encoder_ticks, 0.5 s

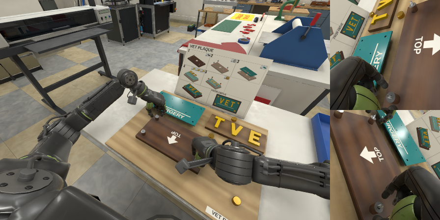R joints 73 25 -88 132 39 -86 74, 349 21 63, 1 0 -100, 86 51 1, 18, tips 15 24 124, 16 70 126, 6 43 74, -10 40 66, -21 39 60. L joints 40 49 -28 99 79 -80 -30, 488 248 65, -1 1 -100, -51 86 1, 19, tips 15 -23 125, 15 -70 125, 6 -43 75, -10 -40 66, -22 -39 59. Torso joints 409. Base. Camera 98 35 531, 65 29 -70, 40 -92 0
2877,2327,1048,3546,2487,1066,2892,18,15,24,124,16,70,126,6,43,74,-10,40,66,-21,39,60,2502,2601,1732,3170,2952,1133,1704,19,15,-23,125,15,-70,125,6,-43,75,-10,-40,66,-22,-39,59,409,0,0,2048

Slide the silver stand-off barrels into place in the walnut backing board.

2859,2328,1032,3536,2459,1078,2890,18,15,23,124,15,70,126,6,44,74,-10,40,66,-21,39,60,2483,2599,1729,3165,2945,1151,1691,19,15,-23,125,15,-71,125,6,-43,75,-10,-40,66,-21,-39,60,409,0,0,2048
